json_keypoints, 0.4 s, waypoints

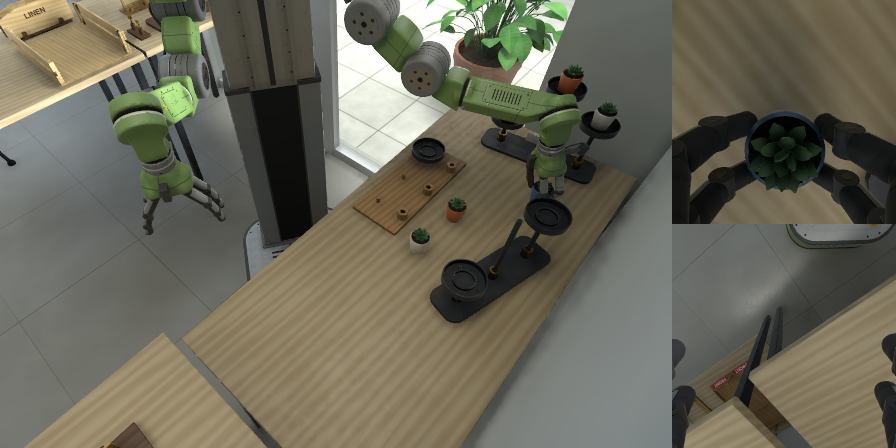R 387 -246 241, 0 0 -100, 0 100 0, 126, tips 18 -74 147, 18 74 147, -18 74 147, -18 -74 147. L 381 638 85, 3 21 -98, 99 -17 0, 36, tips 18 27 146, 18 -25 146, -18 -24 146, -18 25 146. Base. Camera 1015 -47 930, -61 12 -79, 22 97 -2
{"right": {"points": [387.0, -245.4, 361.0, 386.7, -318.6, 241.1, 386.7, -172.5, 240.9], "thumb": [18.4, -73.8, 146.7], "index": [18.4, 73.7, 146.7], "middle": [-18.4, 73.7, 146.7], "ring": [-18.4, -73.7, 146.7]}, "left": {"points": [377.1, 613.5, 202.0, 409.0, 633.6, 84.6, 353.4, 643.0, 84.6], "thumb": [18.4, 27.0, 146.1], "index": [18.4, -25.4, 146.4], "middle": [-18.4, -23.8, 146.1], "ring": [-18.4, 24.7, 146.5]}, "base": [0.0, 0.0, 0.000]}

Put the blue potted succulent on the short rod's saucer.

{"right": {"points": [386.7, -245.5, 361.0, 386.6, -318.7, 241.1, 386.6, -172.6, 240.9]}, "left": {"points": [377.2, 530.2, 241.7, 401.3, 551.2, 124.2, 360.7, 558.0, 124.3], "thumb": [18.4, 14.0, 142.1], "index": [18.4, -5.4, 139.4], "middle": [-18.4, -6.8, 140.1], "ring": [-18.4, 5.8, 139.5]}}
